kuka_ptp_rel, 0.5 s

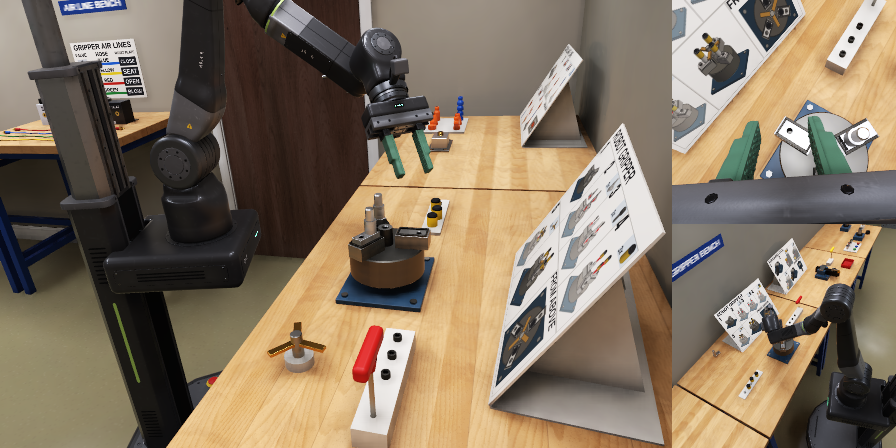R joints 8 26 101 -53 44 -82, 534 -230 218, 23 -59 -77, -93 -36 0, 42. Torso joints 482. Base. Camera 459 -1055 495, -7 91 -41, 100 4 -8

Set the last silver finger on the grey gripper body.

PTP_REL {A1 -6.25, A2 12.53, A3 -14.24, A4 0.67, A5 4.43, A6 2.82}
